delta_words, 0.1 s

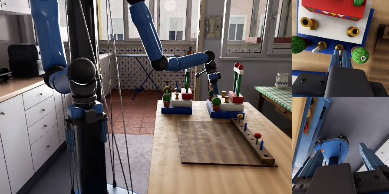R -182 330 654, 0 100 0, -83 0 -56, 94. L 429 358 1377, 26 97 -4, -16 0 -99, 9. Base. Camera 495, 0 27 96, 100 0 0

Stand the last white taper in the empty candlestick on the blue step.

R right 0 L down 8 near 1 close 9 B500500500
